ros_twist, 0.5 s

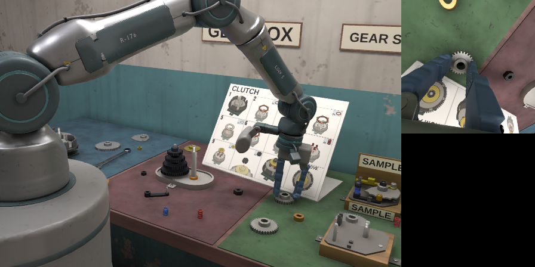R 661 -146 27, -4 9 -100, -47 87 10, 36. Base. Camera -215 -680 497, 69 66 -29, 70 -71 2

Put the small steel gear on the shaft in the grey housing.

twist: {linear: {x: -0.001, y: -0.001, z: -0.008}, angular: {x: 0.00, y: 0.00, z: 0.00}}
gripper: {position: 0.036}
cmd_vel: {linear: {x: 0.000, y: 0.000}, angular: {z: 0.000}}
